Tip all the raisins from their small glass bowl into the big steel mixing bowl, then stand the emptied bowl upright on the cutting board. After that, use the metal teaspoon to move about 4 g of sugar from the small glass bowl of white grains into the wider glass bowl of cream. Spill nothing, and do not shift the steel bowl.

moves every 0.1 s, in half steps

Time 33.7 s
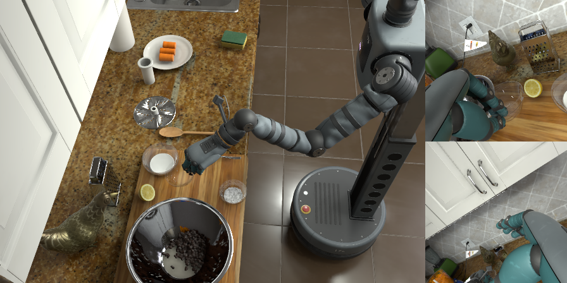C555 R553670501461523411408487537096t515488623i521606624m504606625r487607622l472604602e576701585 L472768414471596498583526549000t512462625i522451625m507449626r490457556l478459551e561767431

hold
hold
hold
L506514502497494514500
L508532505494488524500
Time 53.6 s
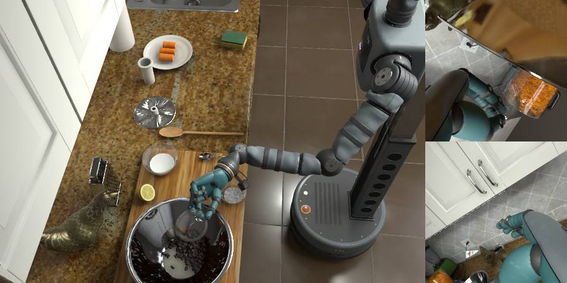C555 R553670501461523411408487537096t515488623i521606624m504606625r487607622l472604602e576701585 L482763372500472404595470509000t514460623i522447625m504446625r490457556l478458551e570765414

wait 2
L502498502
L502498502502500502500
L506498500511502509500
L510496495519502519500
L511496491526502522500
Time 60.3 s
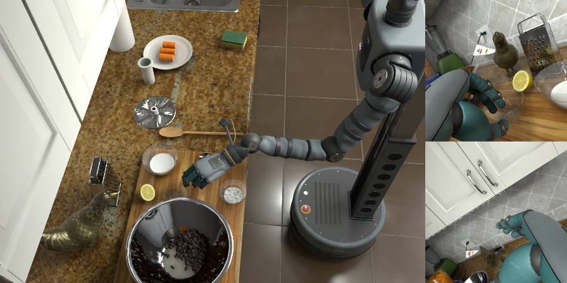C555 R553670501461523411408487537096t515488623i521606624m504606625r487607622l472604602e576701585 L469794418443581489565553554016t515468624i523438625m506438625r490459565l478461557e579782435

L518442503
L512456503
L506476502
hold
hold
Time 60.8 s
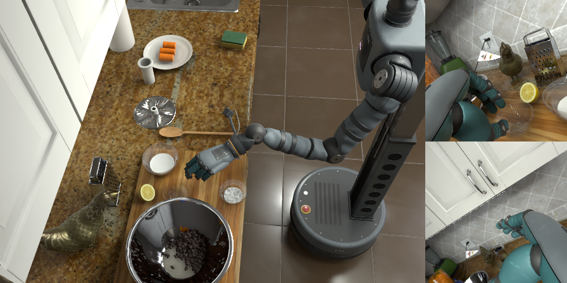C555 R553670501461523411408487537096t515488623i521606624m504606625r487607622l472604602e576701585 L471785419443581489565553554016t515468624i523438625m506438625r490459566l478461559e579782434

hold
Lt500501501i500498501m500501500
Lt500510502i500487502m499507494
Lt500525502i498472502m499518476
Lt500537499i495466499m500518460
Lt501531498i495472497m501510463
Lt500521497i494482496m501500475
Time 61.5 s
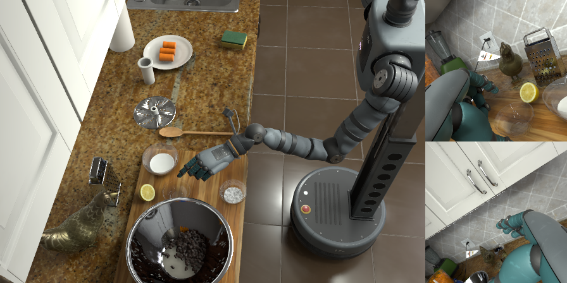C555 R553670501461523411408487537096t515488623i521606624m504606625r487607622l472604602e576701585 L471785419443581489565553554057t515503625i519402626m506458587r490459566l478461559e579782434

Lt500510498m501499488
Lm500500494
hold
L509500507502494496500t500494501i499505501m500500499
L519506519505482492500t500488501i499511501e490500525
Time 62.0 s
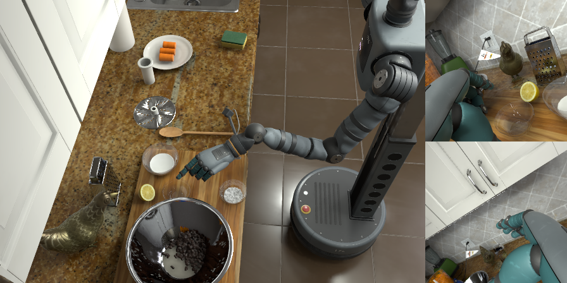C555 R553670501461523411408487537096t515488623i521606624m504606625r487607622l472604602e576701585 L472785419444582488565552555069t515511623i515397625m506457575r490459566l478461559e578782435

L528510528509474489500t500485501i499512501e488498525
L532512532509470485500t500488496i500508499e483494521
L532512534509466485500t500489490i500509491e477488516
L532512534509466485500t501488483i501511485e473484514
L532514532509468483500t501490486i501511484e471482512
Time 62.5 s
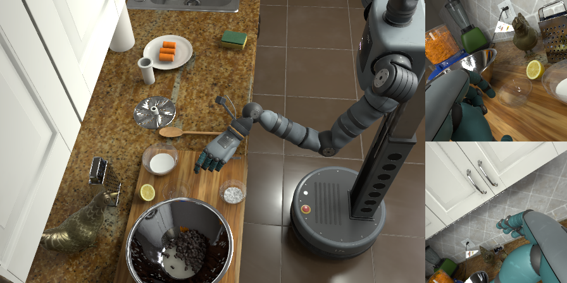C555 R553670501461523411408487537096t515488623i521606624m504606625r487607622l472604602e576701585 L480789427459589481552539576037t516489615i515417618m506456574r490459566l478461559e574780440

L532514532511468483500t501489491i502510490e469480512
L534514530511466483500t501489497i502510496e469480522
L534514530509466483500t501489499i501509499e472480536
L532514532509468483500t501491500
L532514532511468485500i500505500
